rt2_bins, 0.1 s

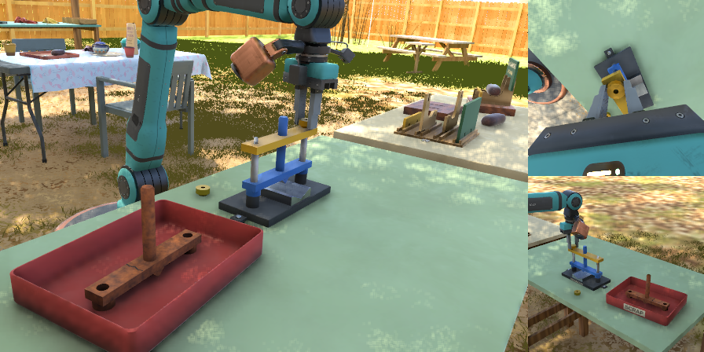R 758 31 154, 0 0 -100, 100 -3 0, 28. Base. Camera 1402 -653 372, -70 63 -35, 65 76 6

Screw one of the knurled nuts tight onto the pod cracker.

0 128 128 128 128 128 85 255 128 128 128
